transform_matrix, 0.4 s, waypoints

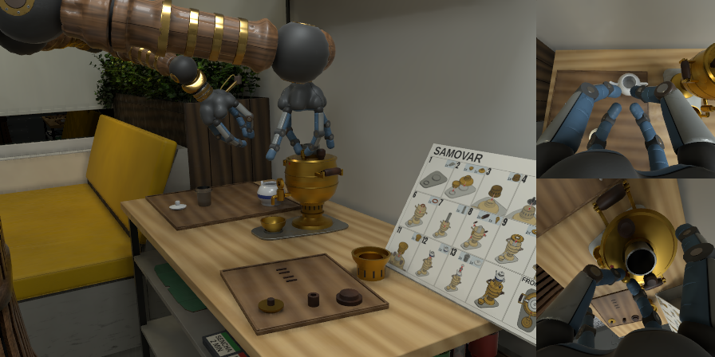R 727 -7 230, 0 0 -100, 28 -96 0, 10, tips 0 -14 178, 115 0 177, 1 15 177, -124 0 174. L 680 281 236, 64 -1 -77, 53 -71 45, 30, tips 0 25 179, 24 0 179, 0 -25 179, -25 0 179. Base. Camera 38 -1150 451, 44 87 -22, 89 -46 -4
right matrix: 0.959 0.285 0.000 0.727 0.285 -0.959 0.000 -0.007 0.000 0.000 -1.000 0.230; gripper: 0.010; thumb: 0.000 -0.014 0.178; index: 0.115 0.000 0.177; middle: 0.001 0.015 0.177; ring: -0.124 0.000 0.174
left matrix: 0.551 0.535 0.640 0.680 0.702 -0.712 -0.009 0.281 0.451 0.454 -0.768 0.236; gripper: 0.030; thumb: 0.000 0.025 0.179; index: 0.024 0.000 0.179; middle: 0.000 -0.025 0.179; ring: -0.025 0.000 0.179
base: 0.000 0.000 0.000

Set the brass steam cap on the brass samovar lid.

right matrix: 0.954 0.300 -0.001 0.726 0.300 -0.954 -0.003 -0.007 -0.002 0.002 -1.000 0.222; gripper: 0.000; thumb: 0.000 -0.002 0.170; index: 0.116 0.000 0.177; middle: 0.000 -0.004 0.166; ring: -0.129 0.000 0.171
left matrix: 0.551 0.535 0.640 0.680 0.701 -0.713 -0.008 0.281 0.452 0.453 -0.768 0.236; index: 0.025 0.000 0.179; ring: -0.025 0.000 0.178
base: 0.000 0.000 0.001
